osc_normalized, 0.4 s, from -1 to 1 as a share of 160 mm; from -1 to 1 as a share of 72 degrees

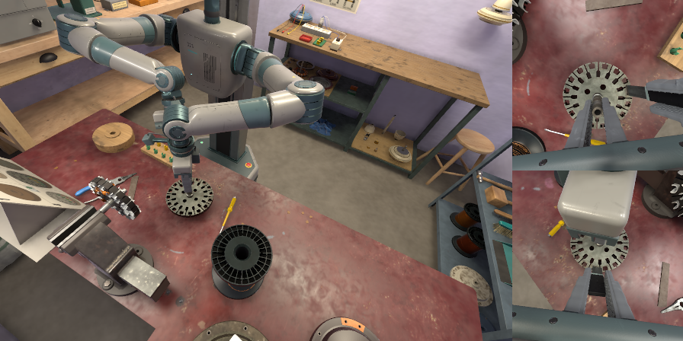R 543 220 128, 27 31 -91, 67 -74 -5, 25. L 611 288 101, 0 0 -100, -80 -60 0, 18. Base. Camera 961 637 747, -62 -22 -75, -46 88 13

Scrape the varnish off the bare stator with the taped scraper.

[-0.069, 0.078, 0.002, 0.003, 0.006, -0.087, 0.75, 0.000, 0.008, 0.000, -0.002, 0.004, 0.607, 1.00, 0.000, 0.000, 0.000]
